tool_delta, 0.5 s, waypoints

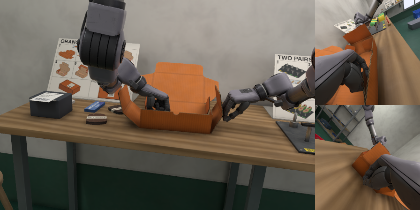R 280 327 955, -40 91 13, -92 -38 -12, 0, tips 15 43 124, 21 54 125, 5 50 125, -12 41 59, -27 38 54. L 31 336 925, 19 98 -9, -94 15 -31, 0, tips 8 -49 104, 20 -40 104, 5 -44 64, -12 -43 56, -28 -40 51. Base. Camera 371, 2 29 96, 100 -6 0

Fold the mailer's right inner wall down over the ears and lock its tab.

R508496516520500496500t500504499i500497499m500498499r500500501l500500500 L500500500500500500500t509492495i499508493m500500500r500500501l500500500 B500500500
